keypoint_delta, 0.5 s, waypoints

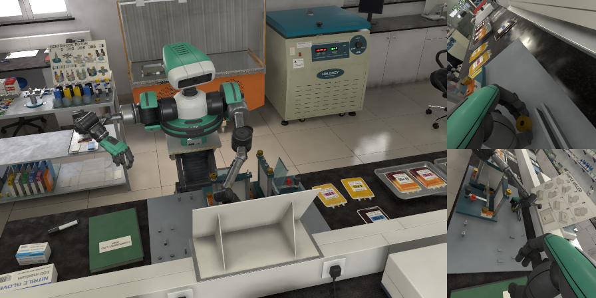R -448 872 1323, 0 100 0, 95 0 -31, 35, tips 15 22 125, 24 71 125, 7 72 125, -10 40 66, -21 39 59. L 66 1158 1222, 0 100 0, -98 0 -21, 21, tips 15 -28 124, 24 -63 125, 6 -65 125, -10 -40 64, -21 -39 57. Base. Camera 1187, -2 52 85, 100 4 0

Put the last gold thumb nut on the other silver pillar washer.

R500500500496500502504500499t500500500i500500500m500500499r500500500l501500499 L497458509513501505485501495t501492498i499504499m500504499r500500496l500499496 B500500500
